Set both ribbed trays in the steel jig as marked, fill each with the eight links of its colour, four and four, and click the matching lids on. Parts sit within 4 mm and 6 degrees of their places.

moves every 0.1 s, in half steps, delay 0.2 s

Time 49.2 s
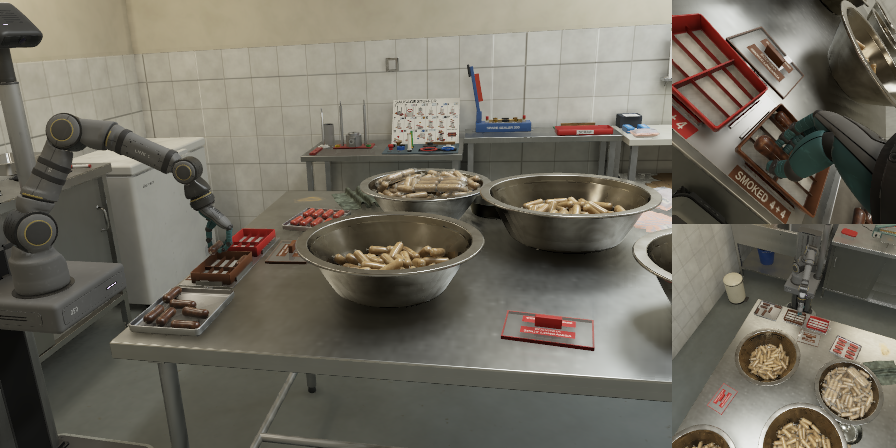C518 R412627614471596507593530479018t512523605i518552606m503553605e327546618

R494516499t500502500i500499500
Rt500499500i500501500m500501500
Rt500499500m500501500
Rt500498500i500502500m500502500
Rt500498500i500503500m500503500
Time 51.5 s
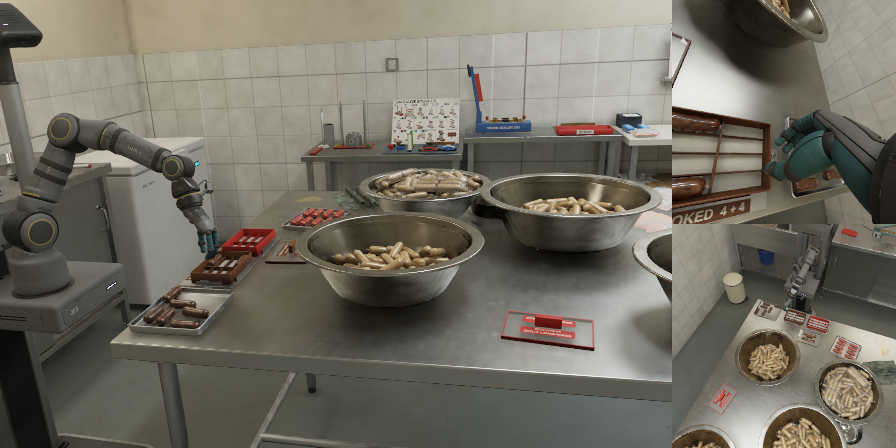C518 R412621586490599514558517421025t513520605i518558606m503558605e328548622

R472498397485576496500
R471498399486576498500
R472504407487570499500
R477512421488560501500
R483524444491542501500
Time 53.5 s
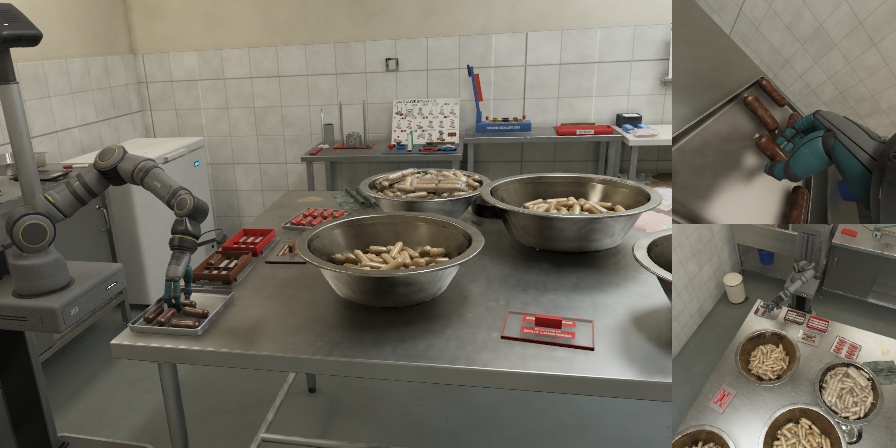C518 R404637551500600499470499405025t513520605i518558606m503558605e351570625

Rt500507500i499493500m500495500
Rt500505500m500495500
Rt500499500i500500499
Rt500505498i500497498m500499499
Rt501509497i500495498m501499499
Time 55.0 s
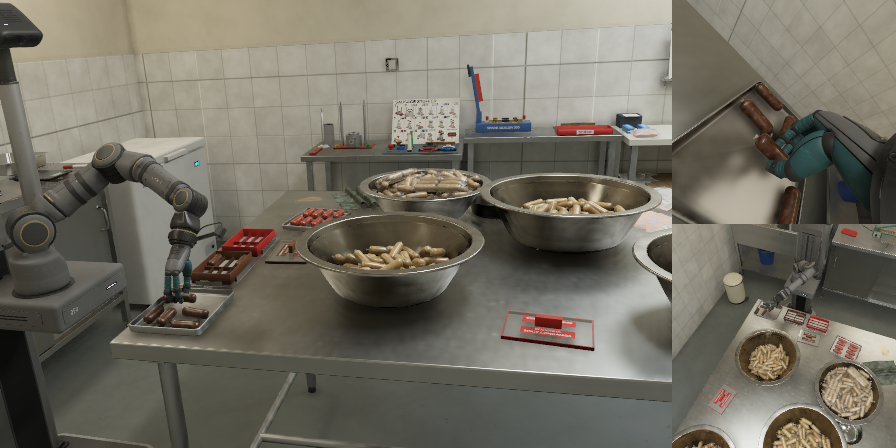C518 R404631551500600500471500404018t512523605i518553605m503554605e350569625

R528474595500426500500t501507498
R528488600501422502500
R529492601501420502500
R529492601500420500500
R529492601500420500500
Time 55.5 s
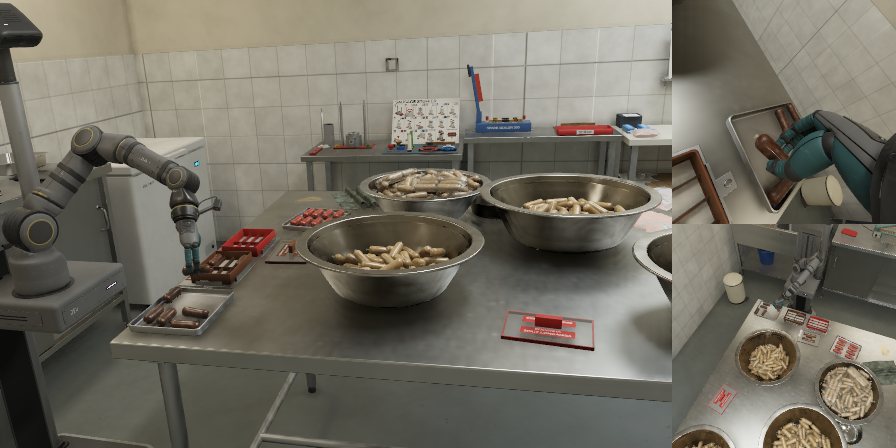C518 R410623570500600500522500402018t513524604i518553605m503554605e336558631

R529492601500420500500
R530490599500420500500
R531490600502420499500
R530492599502422499500
R526498589502428499500
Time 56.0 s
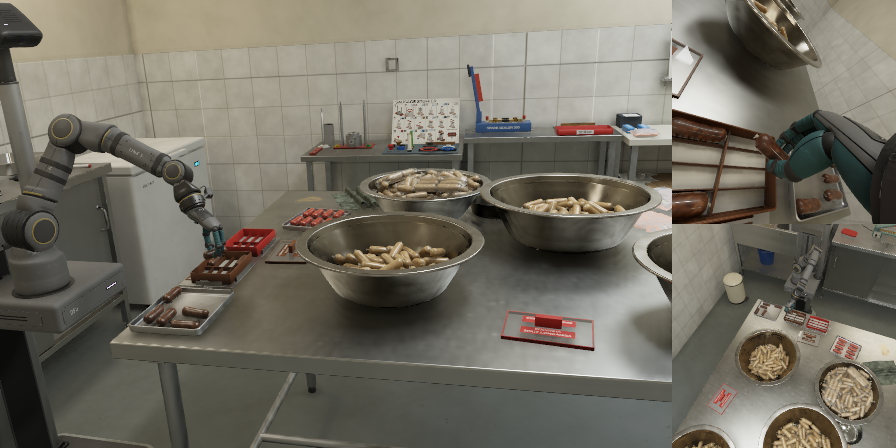C518 R417622594500600499575500434018t513524604i518553605m503554605e324549627

R522504577500438500500
R517518552501456502500
R512530531503474500500
R505526511
R500514503502496499500
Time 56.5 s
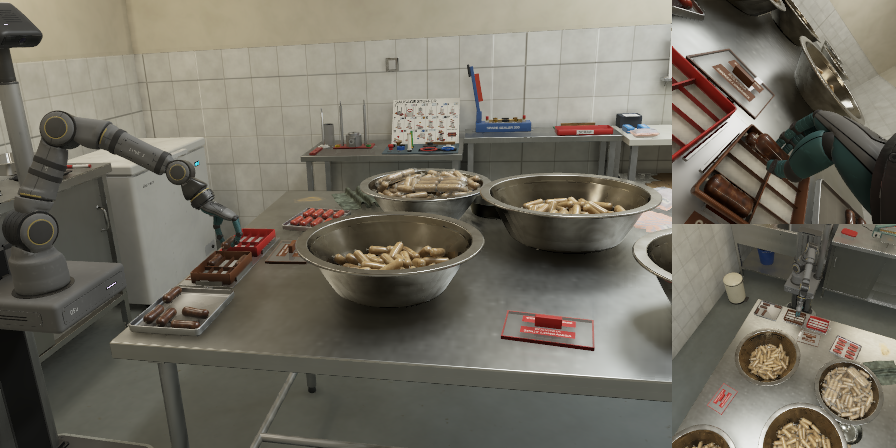C518 R422623611499600499597500476018t513524604i518553605m503554605e324545618

hold
hold
hold
R503514498
R503526498
R502532496
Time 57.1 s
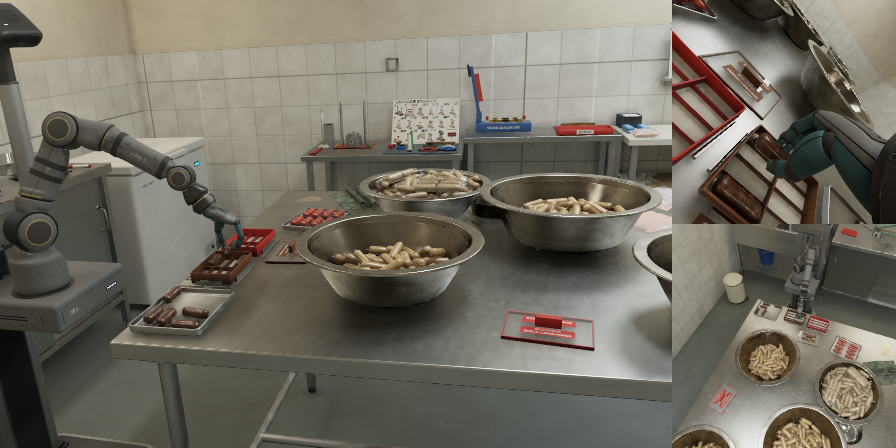C518 R422626612500600500598500479018t513524604i518553605m503554605e325545618

R500528497t501505499i500497499m500498499
R499518498t500502500i500499500m500499500
Rt500499500i500501500m500501500
Rt500499500i500501500m500502500
Rt500498500i500502500m500502500
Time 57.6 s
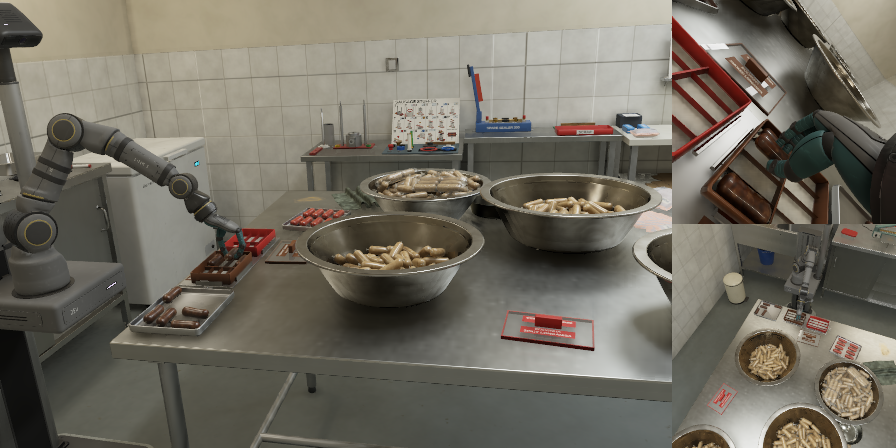C518 R422631612500600500598500479018t513523604i518554605m503554605e328547619

Ri500502500m500502500
hold
Ri500502500m500502500
hold
hold
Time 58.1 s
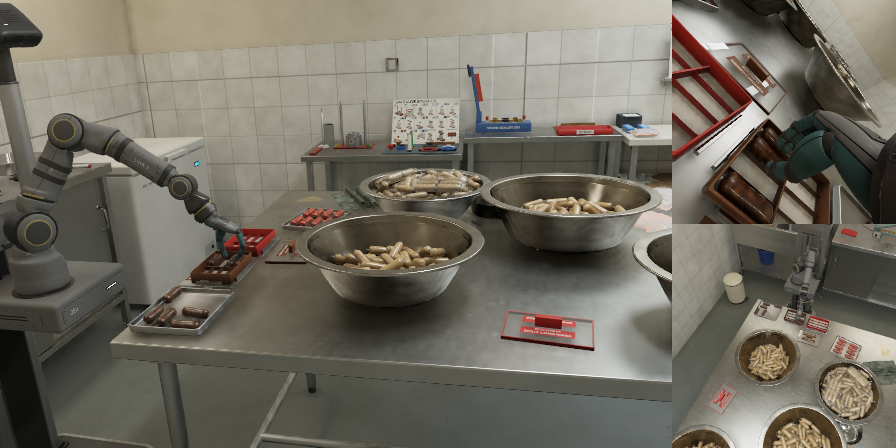C518 R422632612500600500598500479023t513521605i518556605m503557605e328547619

hold
R500476497
R500454493500504500500
R498446465500524500500
R493456434500544500500
R490472409500562500500e496514537
R488484399500570500500
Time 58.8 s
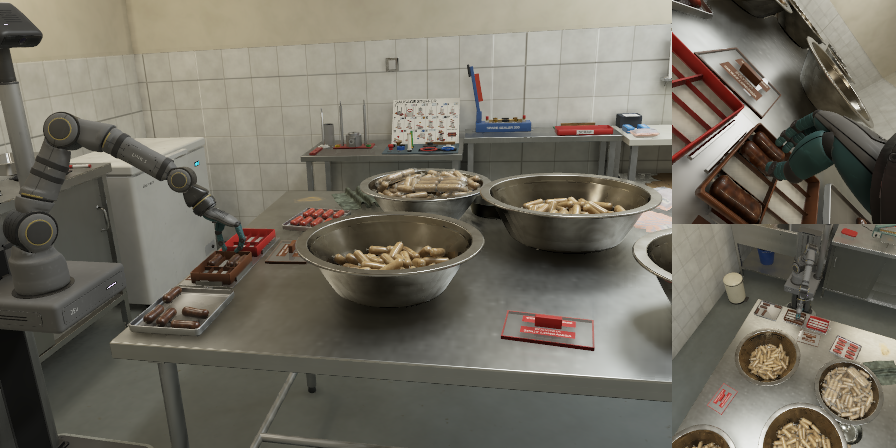C518 R422626610500600500597500475025t513521605i518558605m503558605e325545618

R487492394498572501500
R488494392498574501500
R489496390498574501500
R489496393500574500500
R489496393500574500500
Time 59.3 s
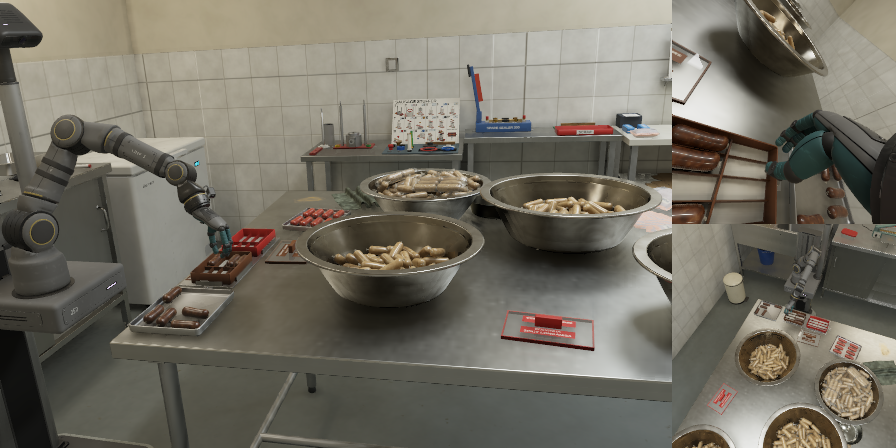C518 R420622589500600500572501430025t513521605i518558605m503558605e328550626

R488496392499574498500
R488496392498572501500
R488496392498572501500
R488496392500572500500
R488498396500572500500
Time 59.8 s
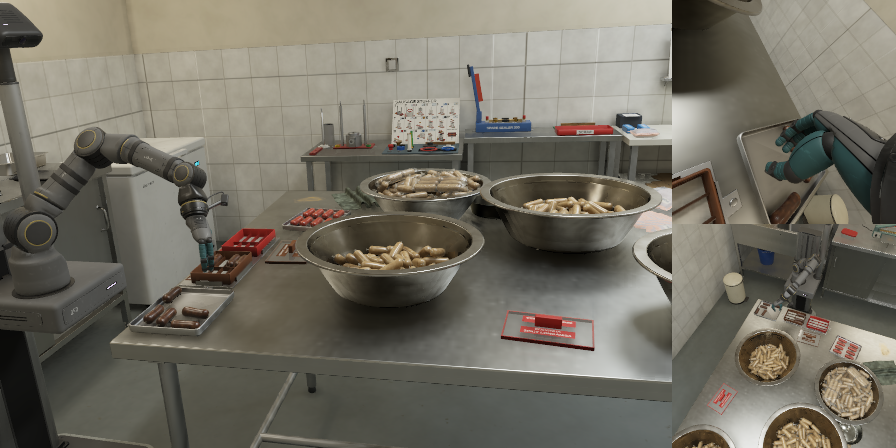C518 R417621565500600500522500402025t513521605i518558605m503558605e341560627

R488504406500564500500
R490512419498554501500
R494524446500536500500
R495530469500520500500
R498524490
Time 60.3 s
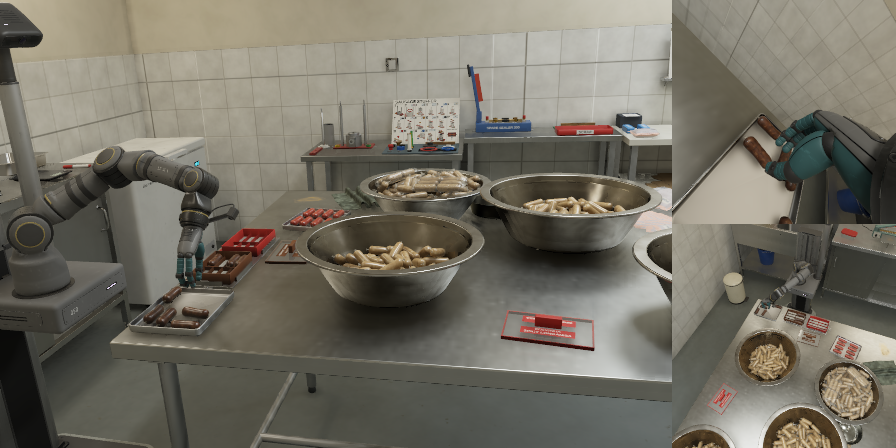C518 R414621543500600500470500404025t513521605i518558605m503558605e355571614

R499512496
hold
hold
hold
R498518501
